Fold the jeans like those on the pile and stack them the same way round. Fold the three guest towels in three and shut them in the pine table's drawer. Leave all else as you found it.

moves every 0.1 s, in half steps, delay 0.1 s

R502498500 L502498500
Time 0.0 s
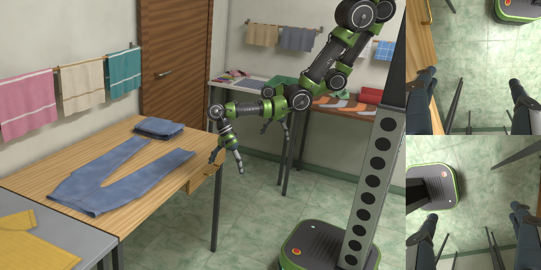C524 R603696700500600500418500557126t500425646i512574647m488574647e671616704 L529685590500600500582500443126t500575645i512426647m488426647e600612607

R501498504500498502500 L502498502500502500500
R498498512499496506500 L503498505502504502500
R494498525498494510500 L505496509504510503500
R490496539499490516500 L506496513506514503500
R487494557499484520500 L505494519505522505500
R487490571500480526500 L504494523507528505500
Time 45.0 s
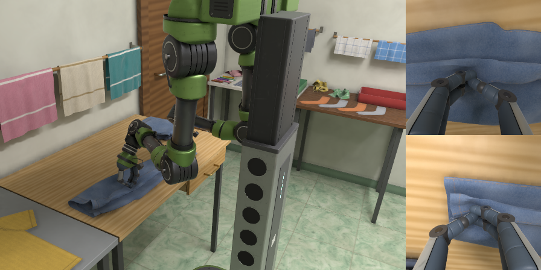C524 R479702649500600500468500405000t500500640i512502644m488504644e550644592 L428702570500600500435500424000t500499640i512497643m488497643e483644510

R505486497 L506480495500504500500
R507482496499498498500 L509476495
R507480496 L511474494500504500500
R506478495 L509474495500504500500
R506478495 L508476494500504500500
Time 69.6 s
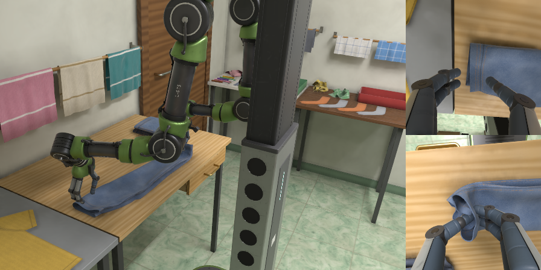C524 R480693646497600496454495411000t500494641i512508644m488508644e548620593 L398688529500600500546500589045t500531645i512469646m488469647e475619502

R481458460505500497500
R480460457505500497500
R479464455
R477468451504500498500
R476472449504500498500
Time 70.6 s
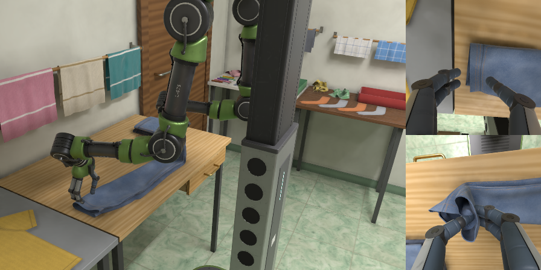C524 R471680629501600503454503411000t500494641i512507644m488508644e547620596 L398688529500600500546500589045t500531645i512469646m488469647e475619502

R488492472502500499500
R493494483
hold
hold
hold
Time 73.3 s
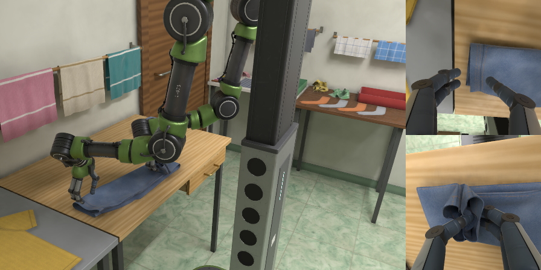C524 R454696597507599512457514411000t500494641i512507644m488508644e524618594 L398688529500600500546500589045t500531645i512469646m488469647e475619502

R498514492
hold
hold
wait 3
R501498497501500502500t500515492i500488495m500487495
R499498494t500505498i500497499m500496499
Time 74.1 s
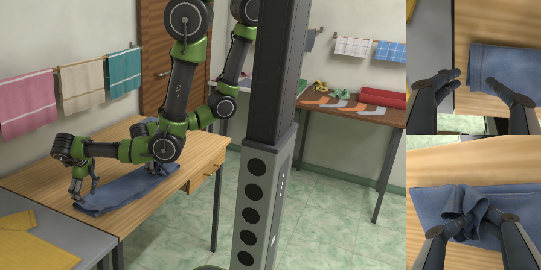C524 R453699596507599513457515411000t500494641i512507644m488508644e521618593 L398688529500600500546500589045t500531645i512469646m488469647e475619502

R497498490t500490503i500508502m500508502
R494500485t500488504i500510503m500510502
R493500481500498500500t500481504i500517503m500516502
R491500478498498501500t500487502i500511501m500511501
R489498474498496501500t500493501m500506501
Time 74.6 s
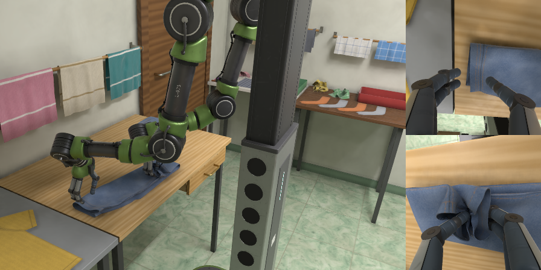C524 R452698593507599513457515411018t500482645i512517646m488517646e519617592 L398688529500600500546500589045t500531645i512469646m488469647e475619502

R488496472496496502500t500499500i500501500
R487492471495496503500
R487486471495494503500
R489476474493492504500
R493466481490488503500
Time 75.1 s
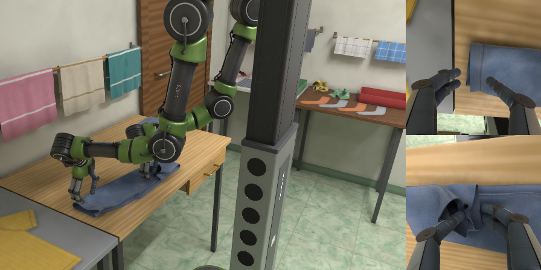C524 R449698588505599511459512409031t500475646i512523647m488523647e517617590 L398688529500600500546500589045t500531645i512469646m488469647e475619502

R501454497488490504500
R510446515487490505500
R523446540488494506500
R535452563488498506500
R547466586492504506500
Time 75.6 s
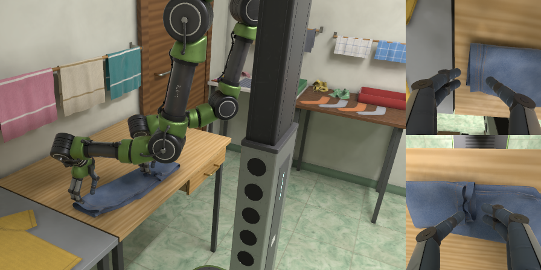C524 R449689588502600504465504406031t500476646i512523647m488523647e523618593 L398688529500600500546500589045t500531645i512469646m488469647e475619502

R554480598496508502500
R554494598498512501500
R551504589500512500500
R541512569500512500500
R528514549503510501500
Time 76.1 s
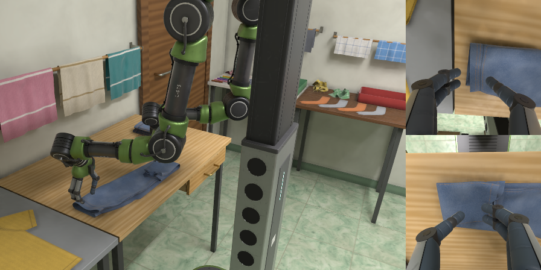C524 R458685605500600499460499408030t500476646i512523647m488523647e537620597 L398688529500600500546500589045t500531645i512469646m488469647e475619502

R517510527
hold
hold
hold
hold
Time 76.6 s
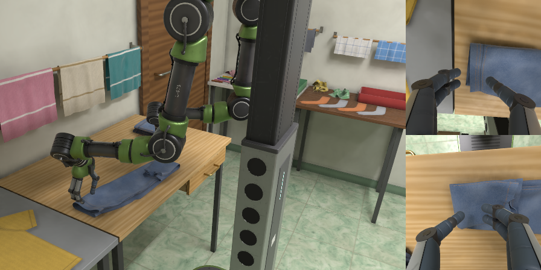C524 R462687612500600500457500410030t500476646i512523647m488523647e540620597 L398688529500600500546500589045t500531645i512469646m488469647e475619502

R506498512t500496500i500504500m500504500 L503502501t500503500i500498500m500498500
R511496526t500488500i500513500m500512500 L503506501
R521496548t500481500i500520500m500519500 L503510501i500498500m500498500
R528494567500502500500 L503514501502500499500
R534494582 L503518501
R537492589500502500500 L500520500
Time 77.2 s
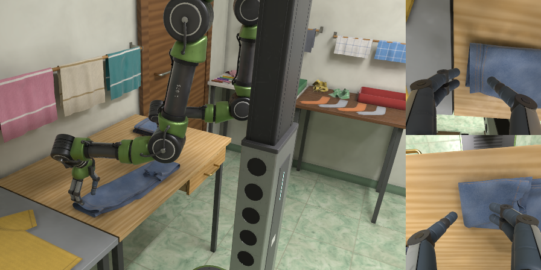C524 R464687618500600500456500410063t500459646i512539647m488539647e542620597 L398690529500600500546500589049t500534645i512468646m488468647e475619502

R538492591500502500500 L500522500502500499500
R539492592 L502522499
R539492592 L503522501504500498500
R539492592502502499500 L503522501
R539492592 L503522501
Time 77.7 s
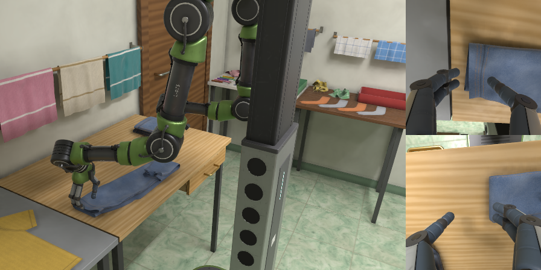C524 R471685636500600499455499411069t500456646i512543647m488543647e546620596 L398694529501600502546498589050t500534645i512467646m488467647e473619502

R538492591 L502522499502500499500
R537492589500502500500 L502522499
R535492585 L502520499502502499500
R530494570 L503516501
R523494553 L502512499
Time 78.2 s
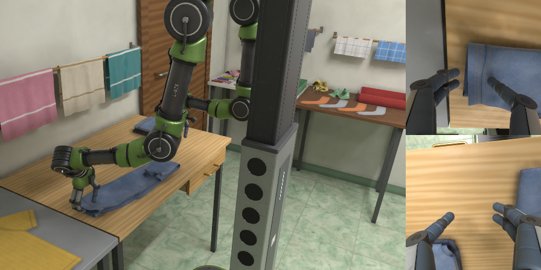C524 R478684654500600499454499411069t500456646i512543647m488543647e544620595 L399699529502600503546496589050t500534645i512467646m488467647e471618502

R515496533
L502502499
hold
hold
hold
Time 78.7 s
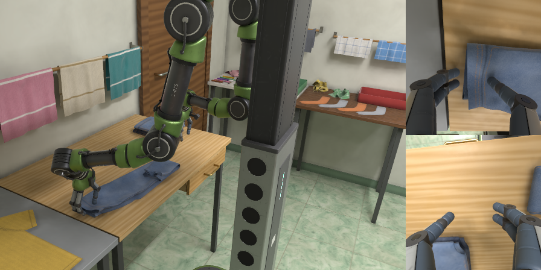C524 R481683661500600499454500411069t500456646i512543647m488543647e543620596 L399700529502600503547496588050t500534645i512467646m488467647e471618502

L502500499
L502502499
L502506499
L503508501
L503508501
L503508501
L502508499
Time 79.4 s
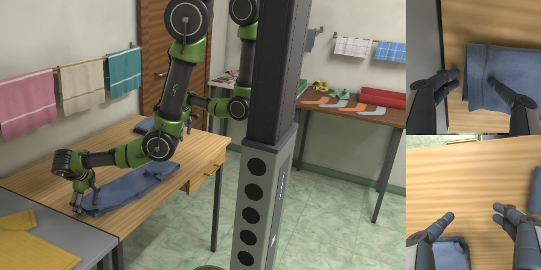C524 R481683661500600500454500411069t500456646i512543647m488543647e543620596 L399702529502600503547496588049t500534645i512467646m488467647e470618502

L502508499
hold
hold
L502506499500500500500
hold
Lt500502501m500499500
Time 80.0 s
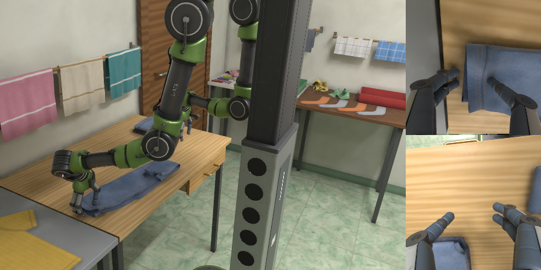C524 R481683661500600500454500411069t500456646i512543647m488543647e543620596 L399702530502600504547495588049t500533645i512467646m488467647e470618502

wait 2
L503506501t500498500i500502500m500502500
L504506503t500491498i500507499m500507499
L505504504t500483496i500513498m500513498
L505504506t500474492i500519495m500520495
L505504504t500475492i500519495m500519495
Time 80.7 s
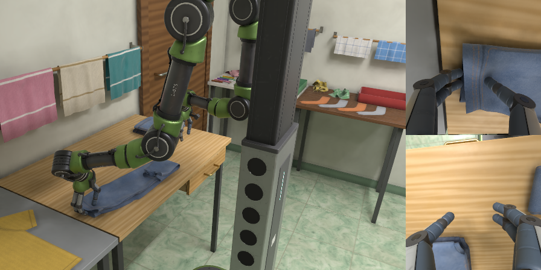C524 R481684661500600499454500411069t500456646i512543647m488543647e543620596 L399702530503600504547495588032t500525643i512476645m488476645e470618502

L505504504t500480493i500516495m500517495
L505502506t500490498i500510498m500511498
L505504506t500497501i500504500m500505500
L505506506t500501503i500501502m500501502
L505506506t500503503i500500502m500500501
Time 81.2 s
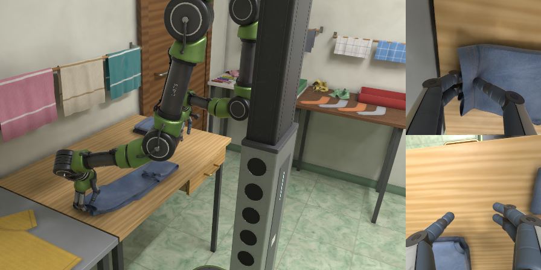C524 R481683661500600500454500411069t500456646i512543647m488543647e543620596 L399702531502600504547496588003t500508640i512488643m488488643e470618502

L508506507m500501501
L508508507t500503503i500500501m500501501
L508508507t500498500i500505499m500505499
L509506509t500491497i500510497m500511497
L509506509t500484492i500517493m500517493
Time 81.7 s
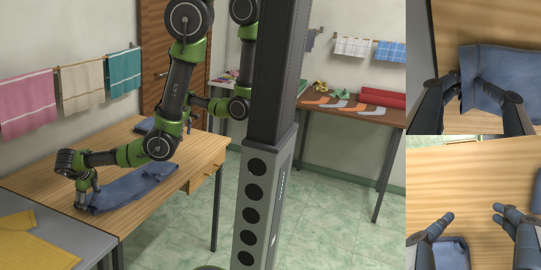C524 R481683661500600500454500411069t500456646i512543647m488543647e543620596 L400702532502600504547496588005t500509641i512487645m488487645e471618502

L509506509t500483491i500517493m500517493
L508506507t500483491i500516493m500517493
L510506506
L510506506i500516493
hold
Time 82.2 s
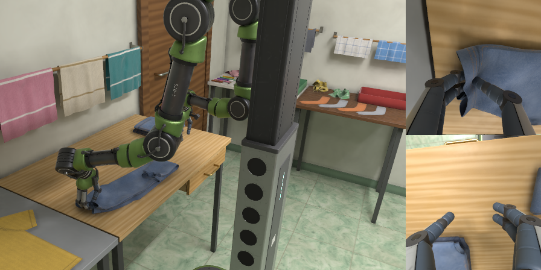C524 R481683661500600500454500411069t500456646i512543647m488543647e543620596 L400702534502600504547496588000t500507641i512490644m488490644e471618503

hold
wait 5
L504500500
L505494502
L506486503
L507476505500498500500i500516493
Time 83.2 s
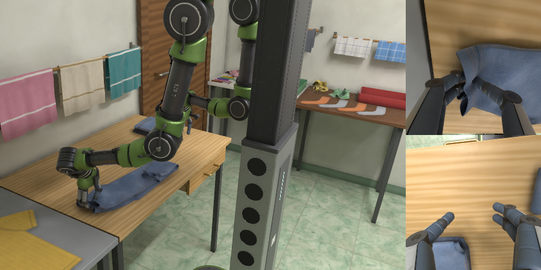C524 R481683661500600500454500411069t500456646i512543647m488543647e543620596 L401702534502600504547496588000t500507641i512490644m488490644e472618503

L508464507
L510454511t500483491i500516493m500516493
L510444515498500501500
L513438520i500516493
L516432526498500501500
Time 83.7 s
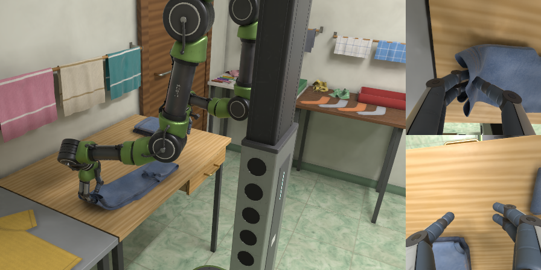C524 R481683661500600500454500411069t500456646i512543647m488543647e543620596 L402694537502600503546496589000t500507641i512491644m488491644e475619502

L519430533498500501500i500517492m500517492
L522430538498500501500
L525432543498500501500t500482490
L529434546498500501500
L530438550498500501500
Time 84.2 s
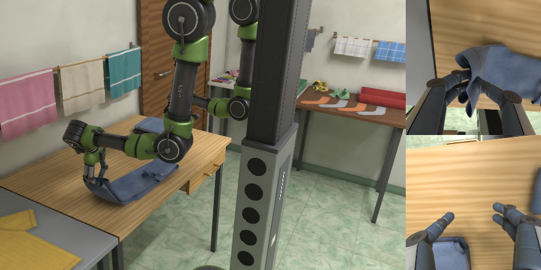C524 R481683661500600500454500411069t500456646i512543647m488543647e543620596 L406680544501600501546498589000t500507641i512491644m488491644e480619502

L532440553498500501500
L531444556
L533448559
L534452561500500500500
L535456563
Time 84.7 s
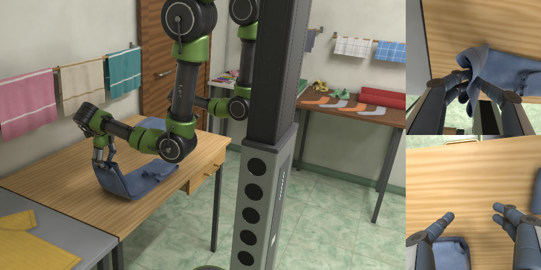C524 R481683661500600500454500411069t500456646i512543647m488543647e543620596 L412669555500600500546500589000t500507641i512491644m488491644e482620503

L536458565
L537462566
L539468570
L540474572
L542482571
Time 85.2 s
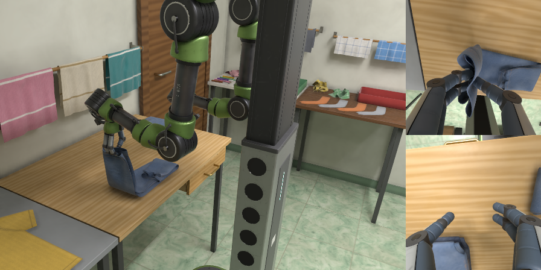C524 R481683661500600500454500411069t500456646i512543647m488543647e543620596 L419662568500600500546500589000t500507641i512491644m488491644e482619505

L542490571500500500500
L542498573498500501500
L541506574
L540514572496500502500
L539522570
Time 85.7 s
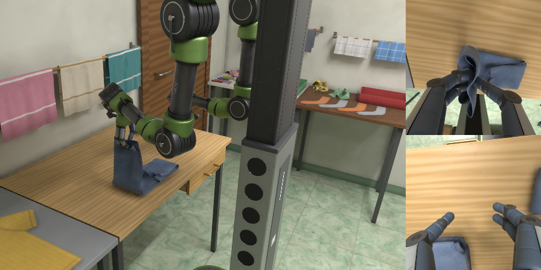C524 R481683661500600499454500411069t500456646i512543647m488543647e543620596 L427661583500600498546502589000t500507641i512491644m488491644e480619508

L538528568497500504500
L537532566497500504500
L536538565
L535542563496500502500
L534546561496500502500
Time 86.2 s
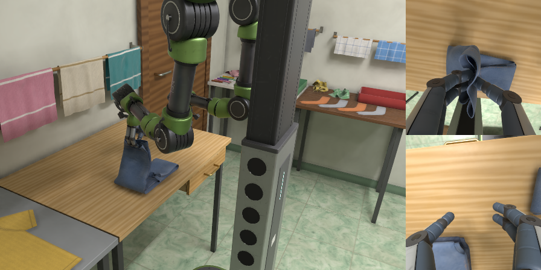C524 R481684661500600499454500411069t500456646i512543647m488543647e543620596 L434667596498600495546505589000t500507641i512491644m488491644e479618514

L532550558495500503500
L531552556495500503500
L530556552496500505500
L529556550496500505500
L529558546494500505500
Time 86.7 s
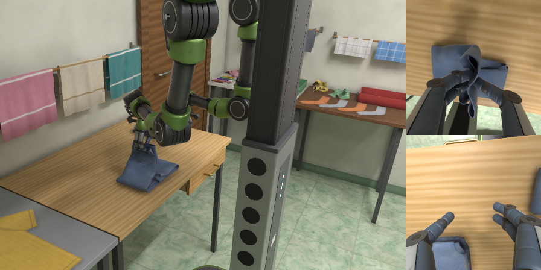C524 R481684661500600499454500411069t500456646i512543647m488543647e543620596 L440678608496600491546510588000t500507641i512491644m488491644e477617521

L524554542495500503500
L520550535495500503500
L518544529495500503500
L515538524495500503500
L514532518495500503500
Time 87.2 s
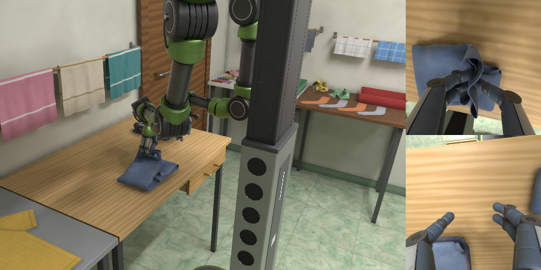C524 R481684661500600499454500411069t500456646i512543647m488543647e543620596 L444688616494599486545515588000t500506641i512491644m488491644e475614530

L509524513497500504500
L506518508
hold
L503504501500500500500
hold
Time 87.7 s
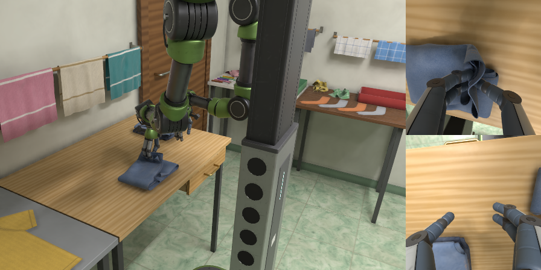C524 R481684661500600499454500411069t500456646i512543647m488543647e543620596 L445693619492598484545518587000t500506641i512491644m488491644e474612535

hold
hold
L503504501
L504510503
L505514504
L505516506
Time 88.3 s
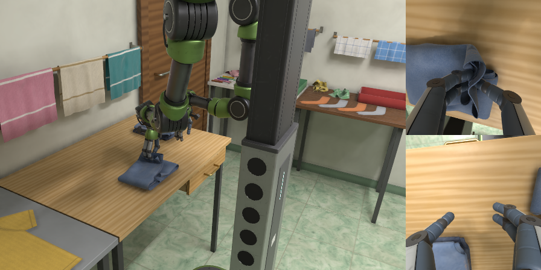C524 R481684661500600499454500411069t500456646i512543647m488543647e543620596 L446694619492598484545518587000t500506641i512491644m488491644e474611536

L505516504
L503512505t500483491i500516493
L504508503500502500500t500489495i500511496m500511496
L505502504t500502501i500499500m500500499
L506500508t500513504i500490502m500490502
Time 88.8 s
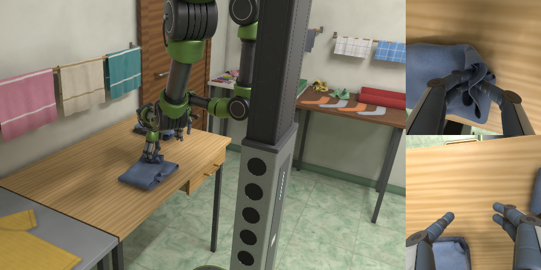C524 R481684661500600499454500411069t500456646i512543647m488543647e543620596 L446697620492598484546518587000t500507641i512491645m488491645e474610538

L509500513i500491502m500491502
L511500517t500518503i500486501m500486502
L513500520t500511501i500488500m500488501
L514498522t500505500i500494500m500489500
L516496526i500499500m500493500
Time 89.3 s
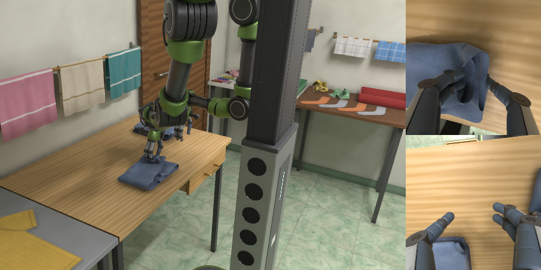C524 R481684661500600499454500411069t500456646i512543647m488543647e543620596 L448697624492598484546518587033t500526646i512476646m488476647e473609541

L517490527502500499500t500498500i500501500m500498500
L517486527504500498500t500491497i500506498m500509498
L515476524507500496500t500484494i500512496m500517496
L511466517509500495500t500480492i500516495m500520495
L504454503511500494500t500507503i500496502m500498502
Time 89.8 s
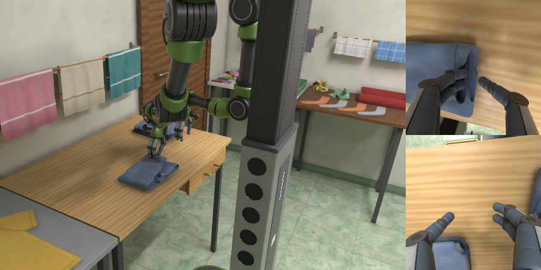C524 R481684661500600499454500411069t500456646i512543647m488543647e543620596 L451695629493599486546516587014t500514642i512483644m488483644e473607545

L496444488509500495500m500491503
L489448474507498496500
L483454464506498499500
L471456445505498497500
L460450428507496496500
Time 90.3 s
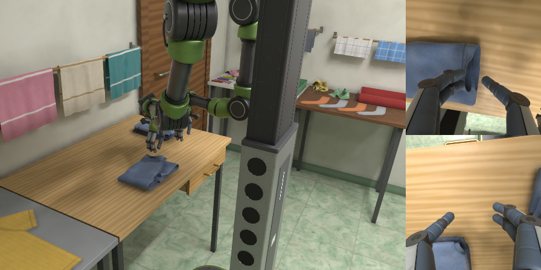C524 R481684661500600499454499411069t500456646i512543647m488543647e543620596 L449685627496600492546510588029t500524646i512477647m488477646e475611538

L452448412509496495500
L446450402509496495500
L442462393507494496500
L442474388504492498500
L441484387502490499500
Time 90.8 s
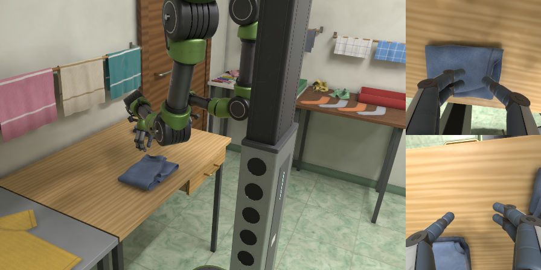C524 R481684661500600499454499411069t500456646i512543647m488543647e543620596 L439676609499600497543503590030t500524646i512477647m488477646e476616522

L439490387502490499500
L439492387500490500500
L439494387500490500500
L439494387500490500500
L439494387500490500500
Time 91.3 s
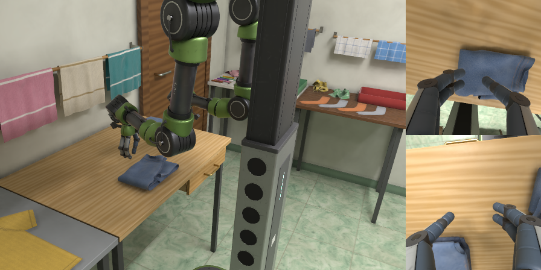C524 R481684661500600499454500411069t500456646i512543647m488543647e543620596 L427674587500600499537501593030t500524646i512477647m488477646e480619510

L439494387500490500500
L439494387500490500500
L439496387500490500500
L440498389500490500500
L441498391500490500500
